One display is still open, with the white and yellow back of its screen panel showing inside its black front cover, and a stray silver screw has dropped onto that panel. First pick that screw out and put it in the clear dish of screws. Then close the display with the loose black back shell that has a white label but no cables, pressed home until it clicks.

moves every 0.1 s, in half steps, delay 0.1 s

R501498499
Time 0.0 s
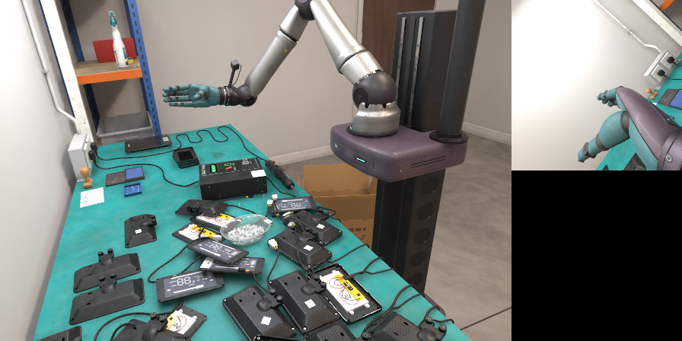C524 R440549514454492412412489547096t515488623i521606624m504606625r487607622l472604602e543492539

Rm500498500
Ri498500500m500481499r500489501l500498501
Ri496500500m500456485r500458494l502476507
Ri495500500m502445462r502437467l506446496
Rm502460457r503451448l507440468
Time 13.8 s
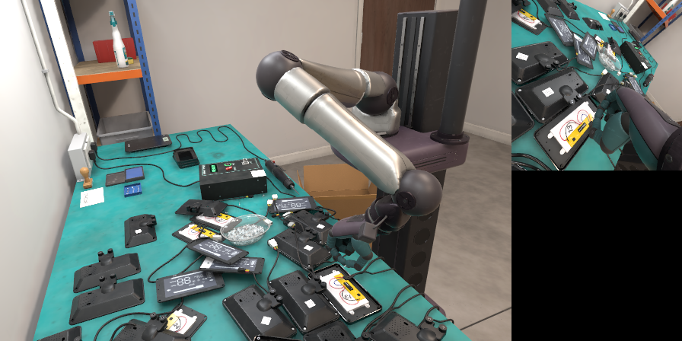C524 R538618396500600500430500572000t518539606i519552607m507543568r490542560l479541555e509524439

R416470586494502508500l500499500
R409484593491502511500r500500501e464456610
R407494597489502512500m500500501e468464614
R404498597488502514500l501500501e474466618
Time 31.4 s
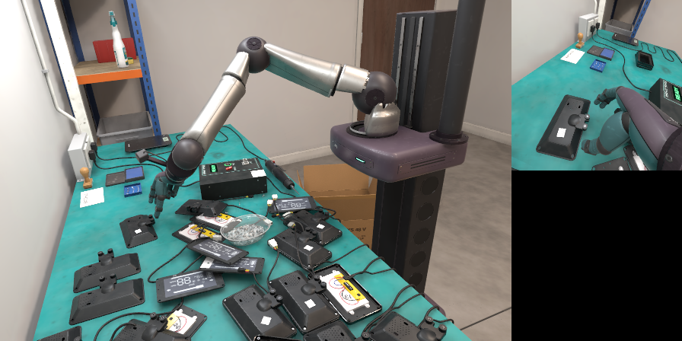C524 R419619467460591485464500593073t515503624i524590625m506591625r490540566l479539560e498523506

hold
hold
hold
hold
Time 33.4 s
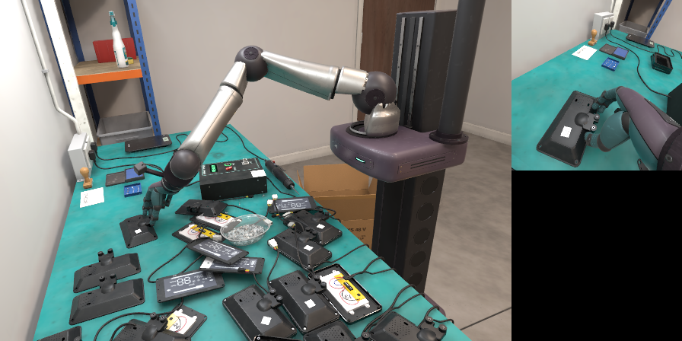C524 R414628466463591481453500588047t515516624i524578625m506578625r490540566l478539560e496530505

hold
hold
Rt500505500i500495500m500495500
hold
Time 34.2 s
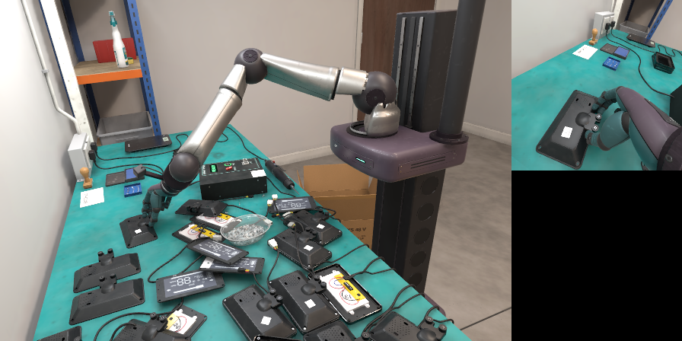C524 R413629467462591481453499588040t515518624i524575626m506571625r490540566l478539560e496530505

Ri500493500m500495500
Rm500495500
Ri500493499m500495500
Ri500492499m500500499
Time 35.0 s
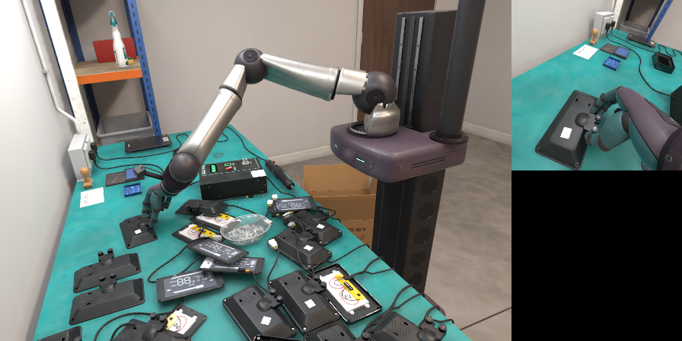C524 R413628466462591481453499588034t515517624i524565626m506566625r490540566l478539560e496531505

Rt500503500i499499500l500500499
Rt501511499i499496499m500496499r500500499
Rt501519496i499492497m499492497r500500497l501500497
Rt502523495i498488496m499490496
Rr500500497l501501497
Rt501522495i498488496m500489496r500500497
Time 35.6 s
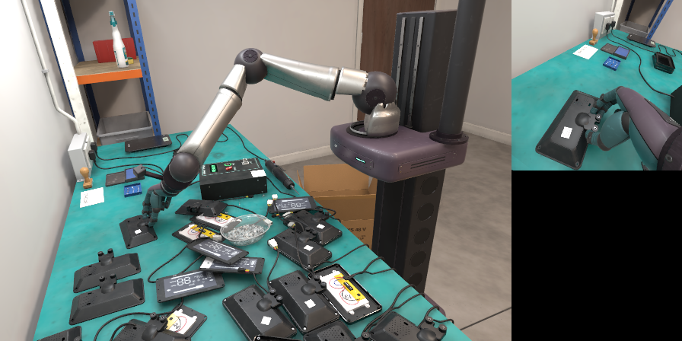C524 R413629466463591481453499588030t515520624i524565625m506565625r490540562l479540556e496531505

Rl501500498
R503496500r500500497l500500498
R501490499
R501482499r500501497l500500498
R501472501
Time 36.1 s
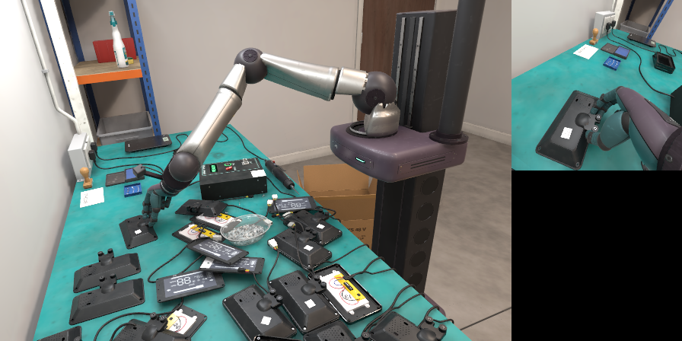C524 R413628466463591481453500588030t515520624i524564625m506565625r490540559l479540554e496530505

R501464501l500501498
R501460501r499501499
R503462500
R503464500
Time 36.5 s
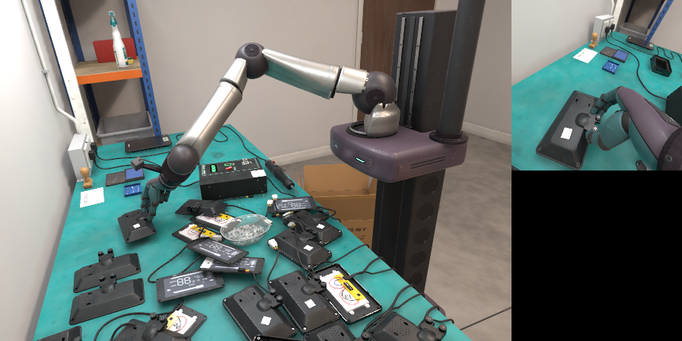C524 R413622466463591481453500588030t515520624i524564625m506565625r490542557l478541552e497526506

R503476500i499489497r500501499l500501499
hold
hold
hold
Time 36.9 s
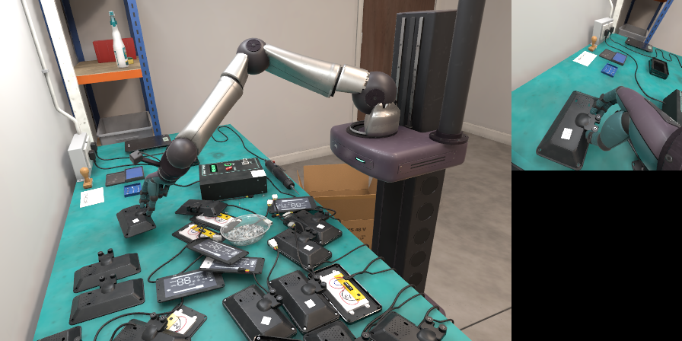C524 R413619466463591481453500588030t514520624i524564625m506565625r490542556l478542551e498524506

R514476495
R532454490e514468509
R555434483e523448514
R575432479
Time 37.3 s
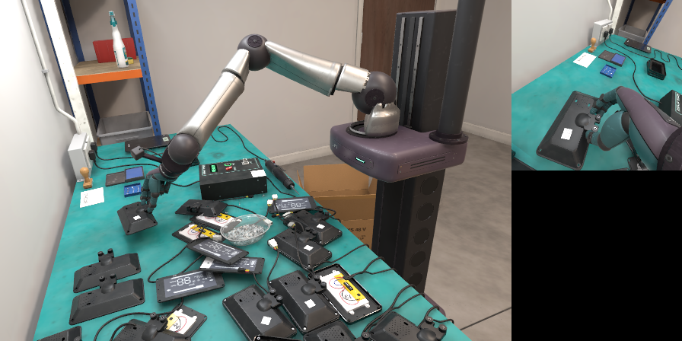C524 R417613465463591481453500588030t514520624i524564625m506565625r490542556l478542551e500519508

R598448469500502500500
R618468461500504500500
R630486459
R634494458500504500500e515468484
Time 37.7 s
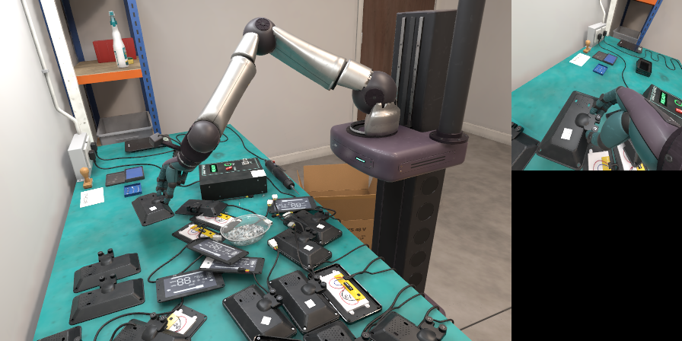C524 R435606459462591481454500589030t514520624i524564625m506565625r490542556l478542551e505509507

R636498456500504500500e510476478
R636500456e506482473
R636500456500504500500t503523495m499490497r500501500
R636500456
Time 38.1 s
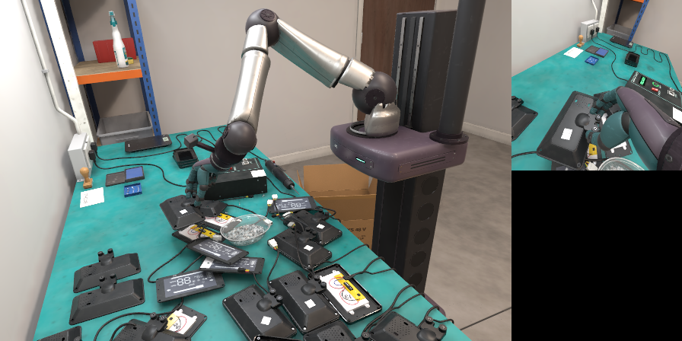C524 R457606451461590482456499590030t514520624i524564625m506565625r490543556l478542551e506505503

R637500455497504500500
R637500455497504500500
R636500456500504500500e489504437
R634500458500504500500e487512428
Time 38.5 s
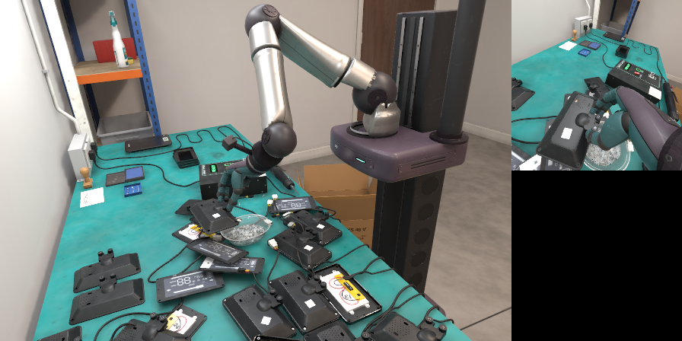C524 R480606443460590482458500591029t515520624i524564626m506565625r490543556l478542551e505504494

R636500456500504500500e486518419
R637500458500504500500
R637500458500504500500
R636500456499504499500
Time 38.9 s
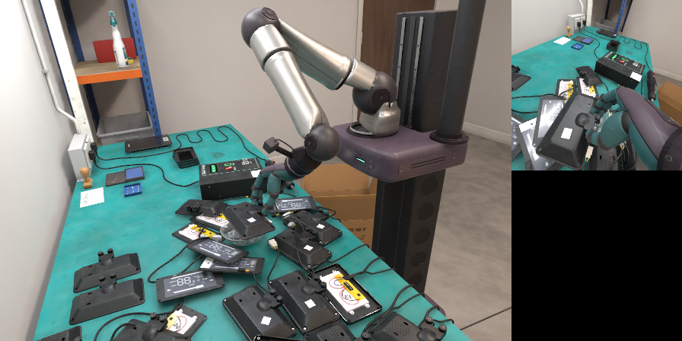C524 R502606436460590483460500592029t515520624i524564626m506565625r490543556l478542551e504507479

R636500456499504499500
R636500456500504500500e530510368
R637502458500504500500e543510362
R634506458500504500500e553512364
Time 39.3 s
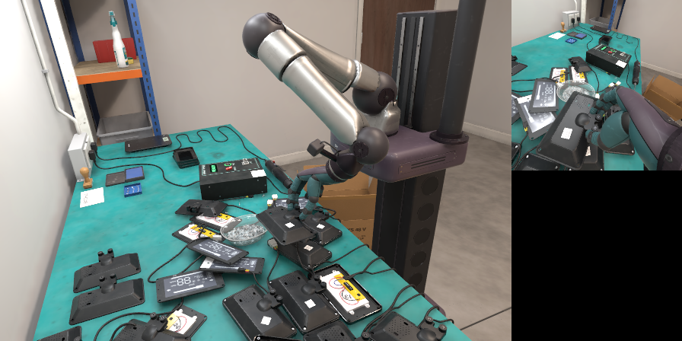C524 R524606428459590483462500593029t515520624i524564626m506565625r490543556l478542551e507509458

R627518462e565512369
R612528466e567518380
R594534473
R570532480
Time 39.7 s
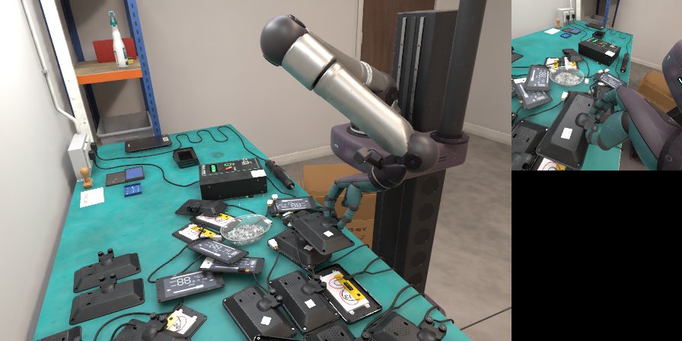C524 R544610421459590484463500593029t515520624i524564626m506565625r490543556l478542551e517512437

R543522488
hold
R508502500
hold
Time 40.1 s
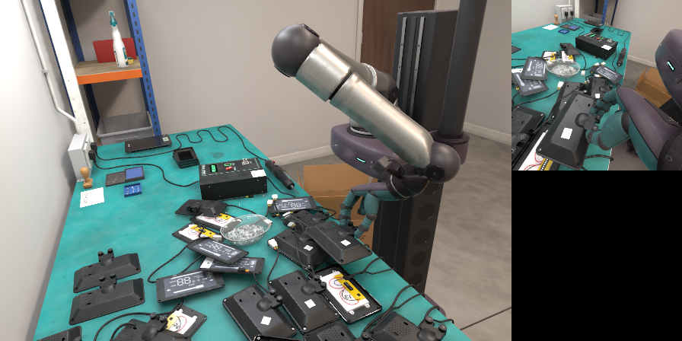C524 R549613419459590484464500593029t515520624i524564626m506565625r490543556l478542551e520515432

hold
hold
hold
hold
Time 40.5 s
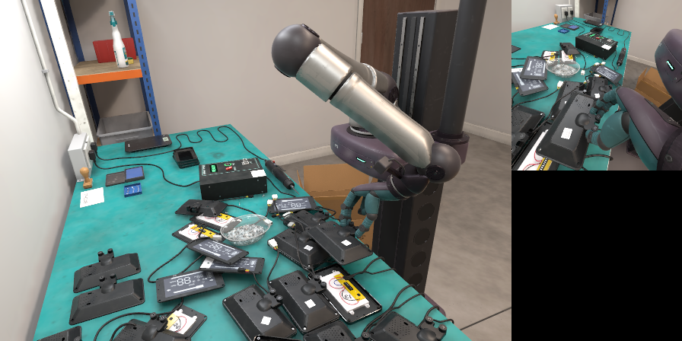C524 R549613419459590484463500593029t515520624i524564626m506565625r490543556l478542551e520515432

R501500504
hold
hold
R500498503
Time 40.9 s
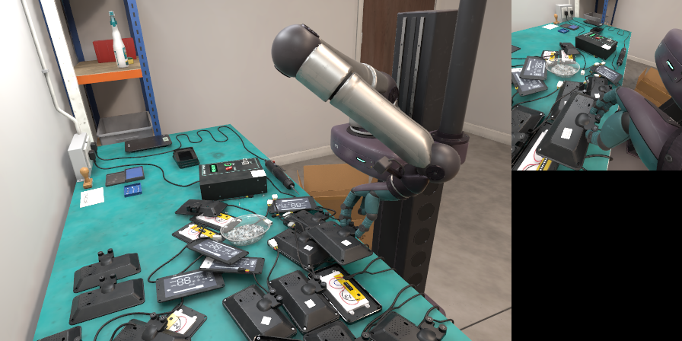C524 R549613420459590484464500593029t515520624i524564626m506565625r490543556l478542551e520515432

hold
hold
hold
hold
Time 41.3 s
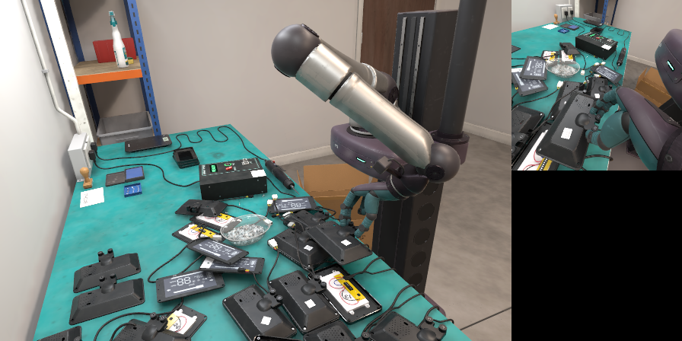C524 R549613420459590484463500593029t515520624i524564626m506565625r490543556l478542551e520515432

hold
hold
hold
hold
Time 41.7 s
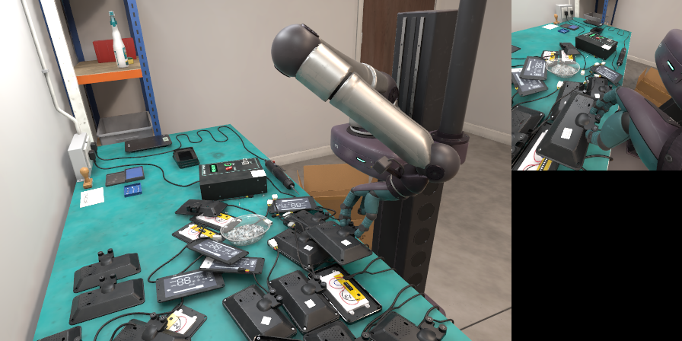C524 R549613420459590484463500593029t515520624i524564626m506565625r490543556l478542551e520515432

hold
Ri498488496m500489495
hold
hold
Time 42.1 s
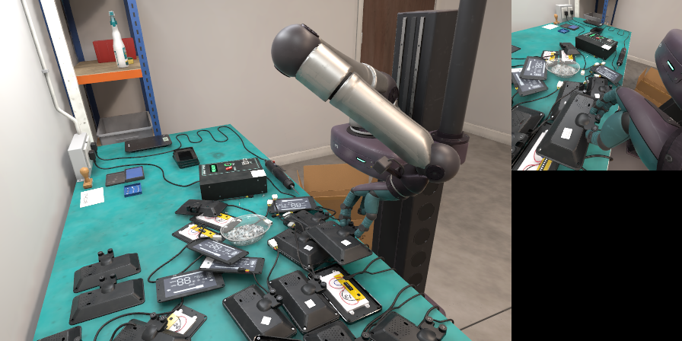C524 R549613420459590484463500593029t515520624i524564625m506565625r490543556l478542551e520515432

hold
R505508479
R510518454501502501500
R514526426
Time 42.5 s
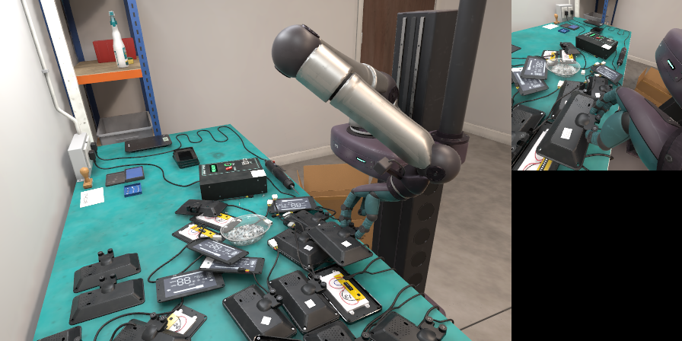C524 R549614416459590484464500593029t515520624i524564625m506565625r490543556l478542551e521516430

R516528416503500503500
R513528421
R511526434e525540462
R503526449
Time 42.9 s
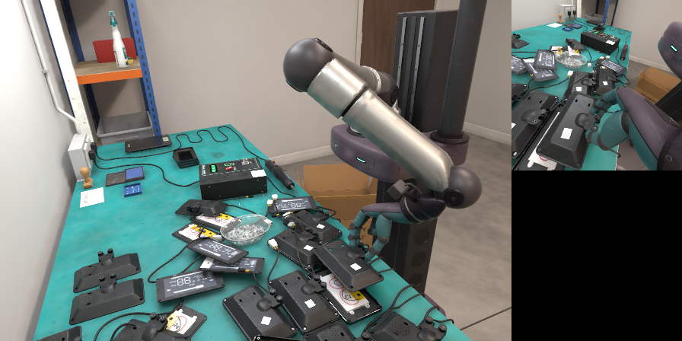C524 R551619403458590486464498593029t515520624i524564625m506565625r490543556l478542551e526523422

R498526462
R493524471
R491520478
R489514485
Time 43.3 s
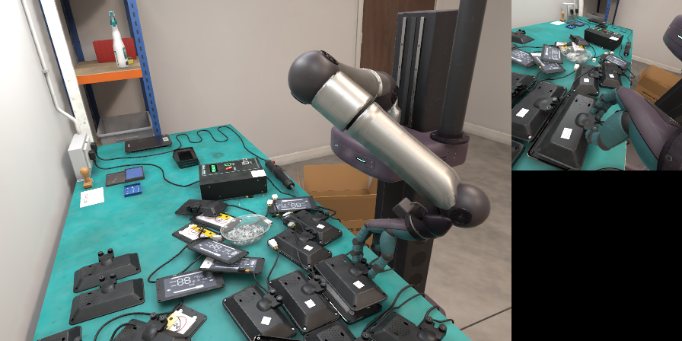C524 R550623397458590486464498593029t515520624i524564625m506565625r490543556l478542551e527527419

R488508489
R488504495
R488504495
R490504498
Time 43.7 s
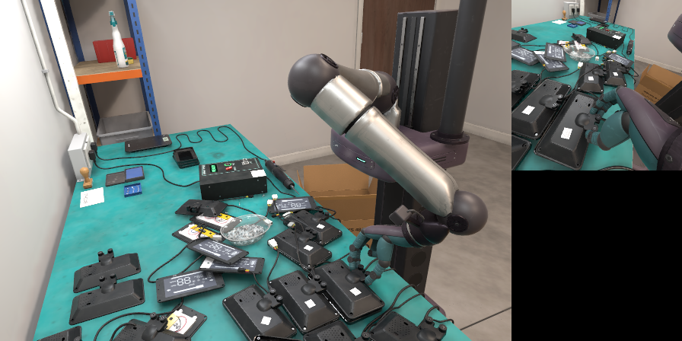C524 R548625395458590485464498593029t515520624i524564625m506564625r490543556l478542551e527528419

R494504500
hold
hold
R499500501
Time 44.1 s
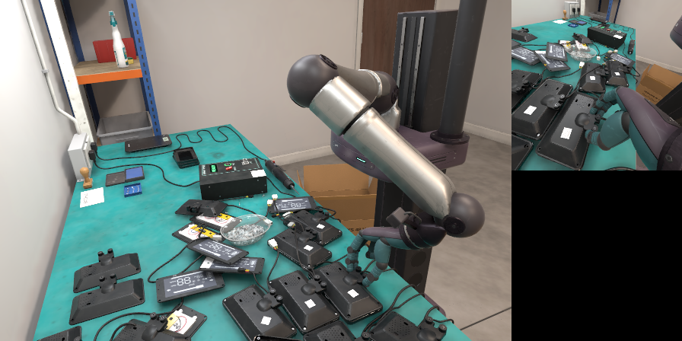C524 R547625395458590485464498593029t515520624i524564625m506564625r490543556l478542551e526528419

hold
hold
Rm500491496
hold
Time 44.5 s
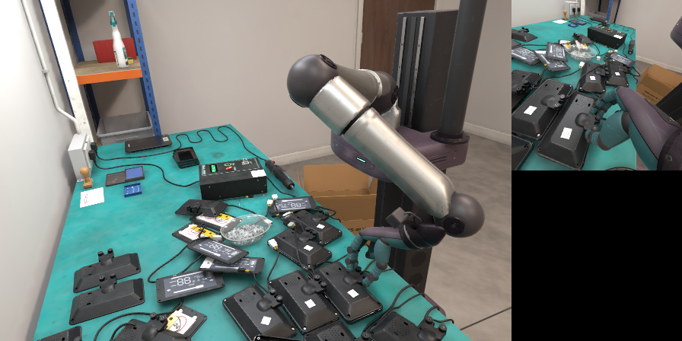C524 R547625395458590485464498593029t515520624i524564625m506564625r490543556l478542551e526528419

hold
hold
hold
hold
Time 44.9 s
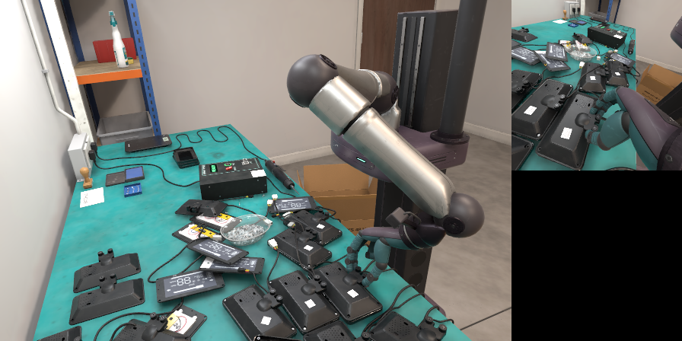C524 R547625395458590485464498593029t515520624i524564625m506565625r490543556l478542551e526528419

hold
hold
hold
hold
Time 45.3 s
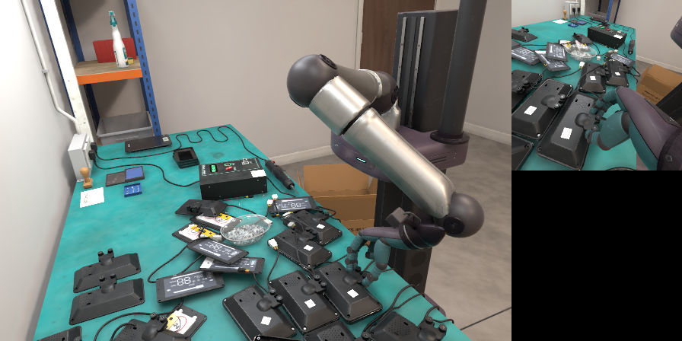C524 R547625395458590485464498593029t515520624i524564625m506565625r490543556l478542551e526528419

hold
Rt501521495i498489496m500491497
Rt500509499i499495499m500496499
Rt500499500i500501500m500501500
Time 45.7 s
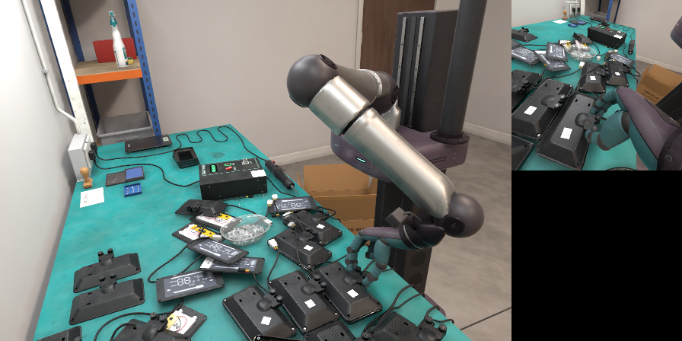C524 R547625395458590485464498593030t515520624i524564625m507565625r490543556l478542551e526528419

Rt500497500i500503500m500502500
R501500501t500496500i500504500m500504500
Rt500490500i500516500m500515500r500499502l500499501
Rt500493500i500514500r500498506l500500503
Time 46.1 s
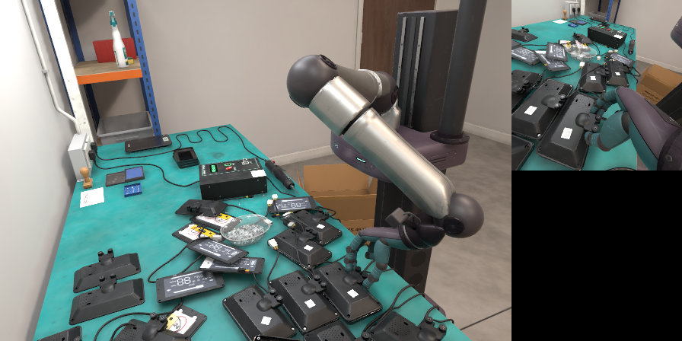C524 R547626395458590485464498593042t515514625i524571626m507572625r490543557l478542551e526528419

Rt500499500i499511500m500509500r500499504l500499504
Ri499502500r500497504l501498506
Rr500498504
hold
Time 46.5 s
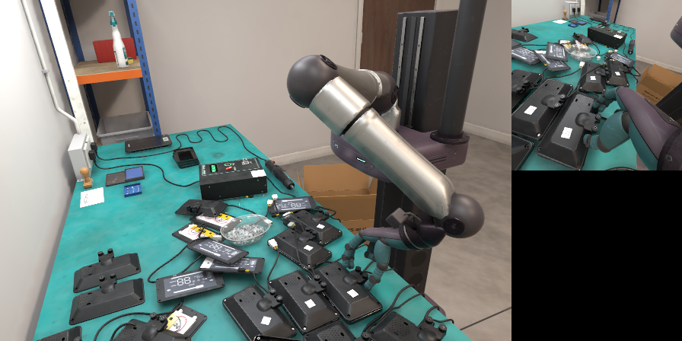C524 R547626395458590485464498593053t515513625i524581626m507580625r490539563l478539557e526528419

R500486503l500500502
R499470501r500501502
R481462493504500496500
R459466481511498488500
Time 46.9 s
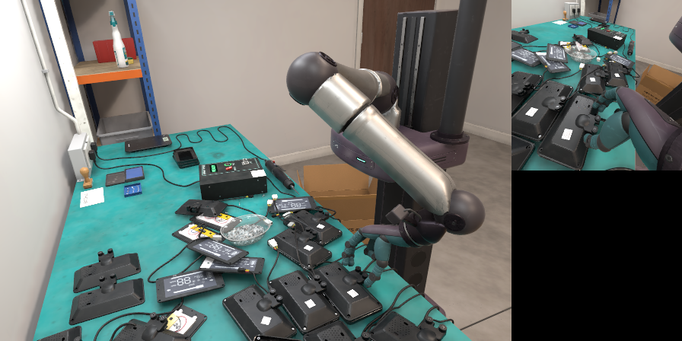C524 R547622394459590486464498593053t515513625i524581626m507580625r490540566l478539559e526526421

R446478476514498485500e487472522
R449488476514498485500e493476517
R464498484509498489500
R479506492
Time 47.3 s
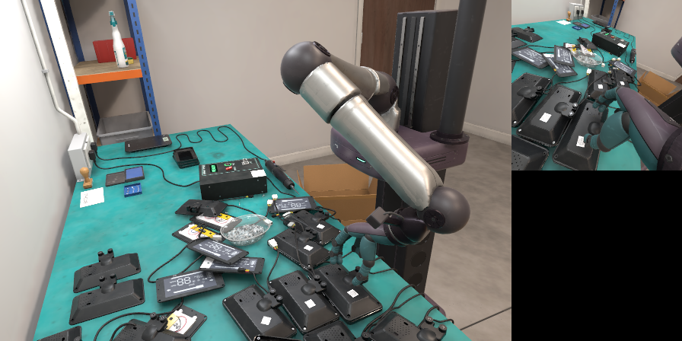C524 R538620391467594492462494592053t515513625i524581626m507580625r490540566l478539559e524522424

R489514497
R496516498
R500516500500500500500
R501512501
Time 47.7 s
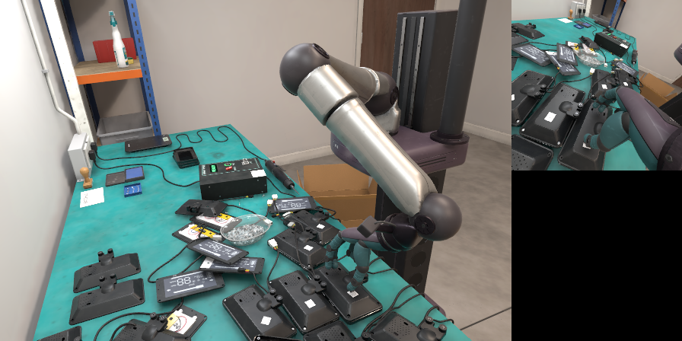C524 R537622390468594493462494592053t515513625i524581626m507580625r490540566l478539559e523524424

R501508504
R501506504
R501508504
R500510503t499501500
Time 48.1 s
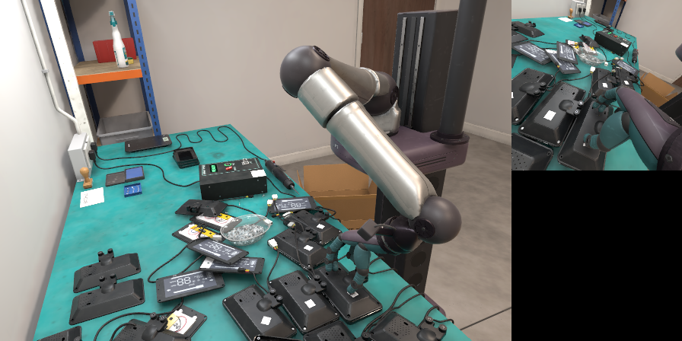C524 R537623390468594492462494592053t516513625i524581626m507580625r490540566l478539559e523524423

R500512503
R500514503
R498518504t498500500
R498522504
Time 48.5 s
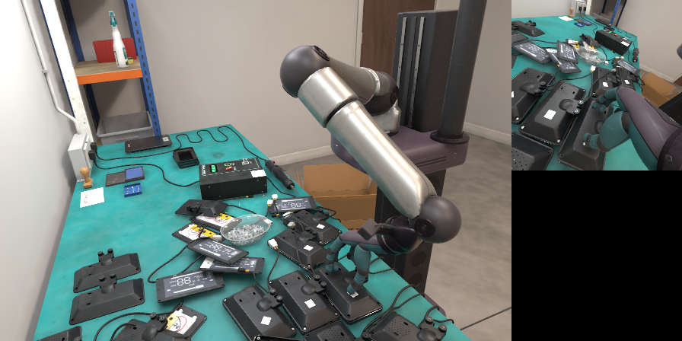C524 R537624390468594492462495592052t517514624i524581626m507581625r490540566l478539559e523524423

R498526504t497500500
R498530504
R497530503t496500500m499499501
R497530503
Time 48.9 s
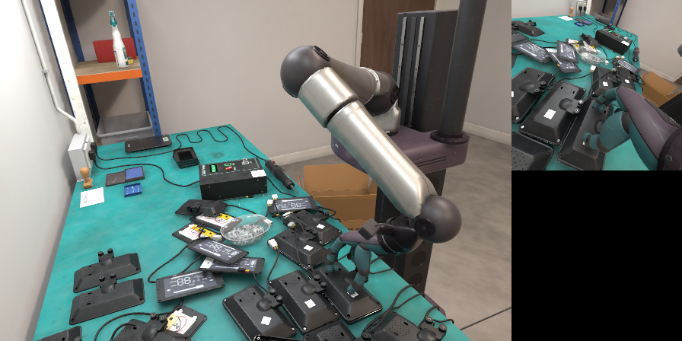C524 R538624390468594491462496592052t517514624i524581626m508581624r490540566l478539559e523525423

Rt495500501m498499502
hold
Rt494499501m497499502
hold
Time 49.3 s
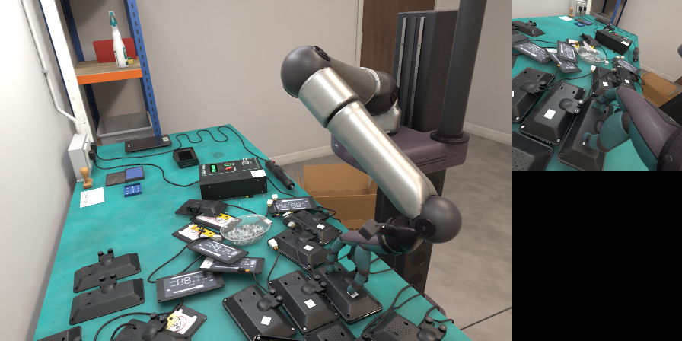C524 R537624390468594491462496592052t517514624i524581626m507581625r490540566l478539559e523525423

Rt493499501m497498502
hold
hold
R498510504t493499500
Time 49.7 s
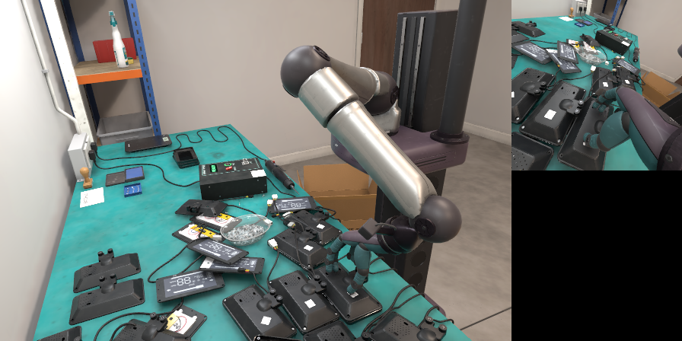C524 R537624390468594491462495592052t516514625i524581626m506581625r490540566l478539559e523525423

R501488504t493495500i500503500m498502502
R514462509501502501500t493495500
R530438516497500505500t494492499i500505500m499507501
R547426525491500508500t502494500i500505500m501506499
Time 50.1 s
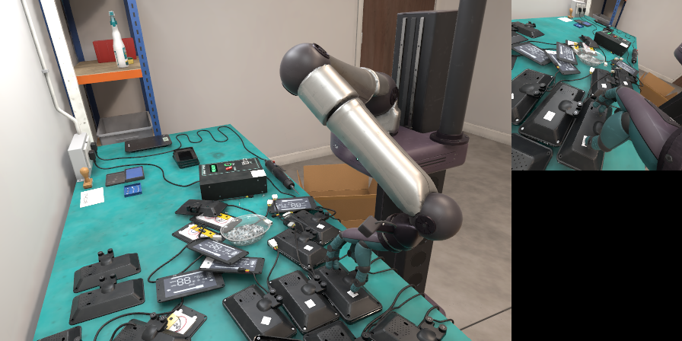C524 R539619391467594492462495592060t510508625i524584626m504583627r490540566l478539559e524521424

R556432530488500511500t505494500i500507500m502508499
R557444527488500511500m502505499
R550456525490500509500m501503499
R533472516
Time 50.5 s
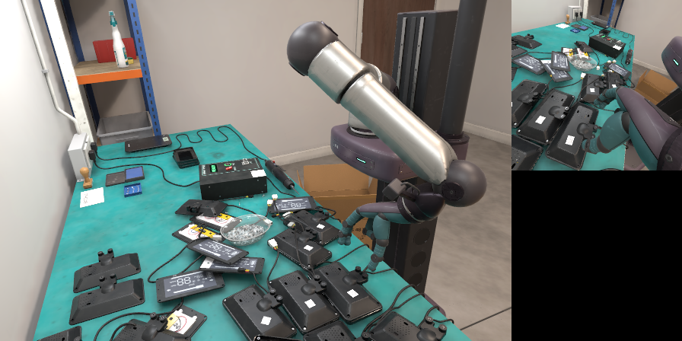C524 R548609394462591485462499592073t514503625i524591626m506591626r490540566l478539559e528513425

hold
hold
hold
hold
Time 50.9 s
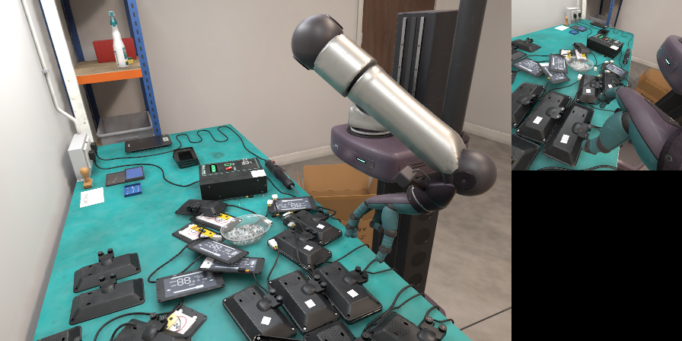C524 R550607395461591484462500593073t514502625i524591626m506591625r490540566l478539559e529511425

hold
hold
hold
R500498503
